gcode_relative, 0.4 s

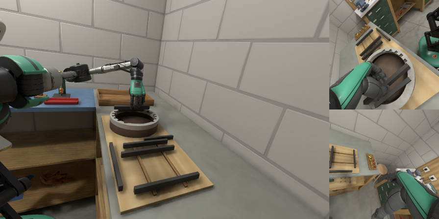R 422 -86 1193, 0 0 -100, 100 0 0, 96, tips 15 -12 123, 21 106 124, 4 106 125, -13 107 122, -28 104 102. L 386 510 956, -13 15 -98, -58 79 20, 7, tips 15 -35 124, 20 -58 125, 4 -57 126, -13 -55 122, -27 -55 109. Camera 749 -211 1239, -23 91 -33, 94 30 15

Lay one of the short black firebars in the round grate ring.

T2 G91 G1 X0.0 Y-0.7 Z-10.9 A0.7 B0.0 C0.6 S0.0
